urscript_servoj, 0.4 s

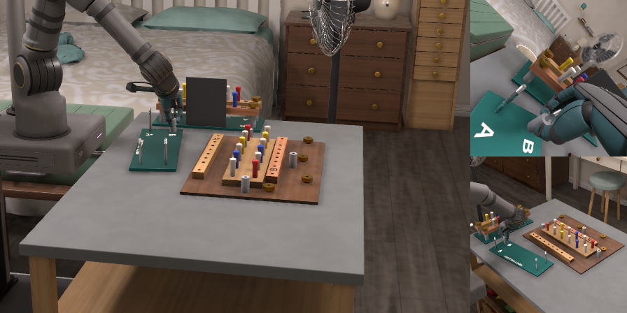R joints 42 15 34 124 47 54 -121, 394 70 43, 2 13 -99, 17 98 13, 14, tips 12 26 105, 18 53 105, 3 51 106. Torso joints 408. Base. Camera 834 -1861 662, -13 93 -34, 99 15 2
servoj([0.7384, 0.2655, 0.5874, 2.1578, 0.8212, 0.9452, -2.1199])
rq_move(211)
set_thumb([0.012, 0.026, 0.105])
set_index([0.018, 0.053, 0.105])
set_middle([0.003, 0.051, 0.106])
set_torso([0.408])
set_base([0.000, 0.000, 0.0000])

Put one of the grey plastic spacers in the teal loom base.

servoj([0.7181, 0.2470, 0.5779, 2.1024, 0.8363, 0.9068, -1.9915])
rq_move(163)
set_thumb([0.013, 0.018, 0.105])
set_index([0.018, 0.062, 0.105])
set_middle([0.003, 0.061, 0.106])
set_base([0.000, 0.000, -0.0001])
